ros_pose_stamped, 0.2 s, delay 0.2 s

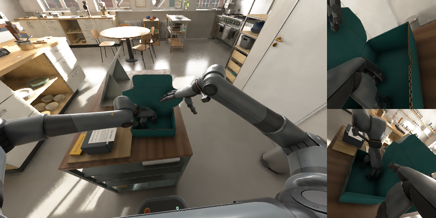R 506 -125 1012, -1 1 -100, 50 87 0, 96, tips 20 -30 114, 33 143 96, 6 153 101, -22 144 98. L 524 44 879, 0 0 -100, -54 84 0, 39, tips 17 -19 123, 26 -72 124, 6 -76 124, -15 -77 121. Base. Camera 126 -7 1411, 69 -6 -72, -9 -100 0
right_pose: {position: {x: 0.5060, y: -0.1252, z: 1.0115}, orientation: {x: -0.259, y: -0.966, z: -0.003, w: 0.004}}
right_gripper: {position: 0.0960}
right_thumb: {thumb_x: 0.0195, thumb_y: -0.0305, thumb_z: 0.1135}
right_index: {index_x: 0.0333, index_y: 0.1426, index_z: 0.0962}
right_middle: {middle_x: 0.0056, middle_y: 0.1527, middle_z: 0.1012}
right_ring: {ring_x: -0.0218, ring_y: 0.1435, ring_z: 0.0976}
left_pose: {position: {x: 0.5243, y: 0.0440, z: 0.8785}, orientation: {x: 0.279, y: -0.960, z: -0.002, w: 0.002}}
left_gripper: {position: 0.0387}
left_thumb: {thumb_x: 0.0169, thumb_y: -0.0190, thumb_z: 0.1232}
left_index: {index_x: 0.0258, index_y: -0.0720, index_z: 0.1241}
left_middle: {middle_x: 0.0056, middle_y: -0.0764, middle_z: 0.1239}
left_ring: {ring_x: -0.0153, ring_y: -0.0772, ring_z: 0.1210}
base: {forward: 0.0000, left: 0.0000, turn_left: 0.000}

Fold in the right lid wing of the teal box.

right_pose: {position: {x: 0.5441, y: -0.1286, z: 0.9992}, orientation: {x: -0.263, y: -0.965, z: -0.003, w: 0.004}}
right_thumb: {thumb_x: 0.0196, thumb_y: -0.0306, thumb_z: 0.1129}
right_index: {index_x: 0.0332, index_y: 0.1427, index_z: 0.0960}
right_middle: {middle_x: 0.0056, middle_y: 0.1525, middle_z: 0.1014}
right_ring: {ring_x: -0.0218, ring_y: 0.1459, ring_z: 0.0943}
left_pose: {position: {x: 0.5233, y: 0.0462, z: 0.8625}, orientation: {x: 0.280, y: -0.960, z: -0.003, w: 0.006}}
left_gripper: {position: 0.0427}
left_thumb: {thumb_x: 0.0170, thumb_y: -0.0175, thumb_z: 0.1238}
left_index: {index_x: 0.0260, index_y: -0.0766, index_z: 0.1249}
left_middle: {middle_x: 0.0056, middle_y: -0.0761, middle_z: 0.1242}
left_ring: {ring_x: -0.0154, ring_y: -0.0777, ring_z: 0.1211}
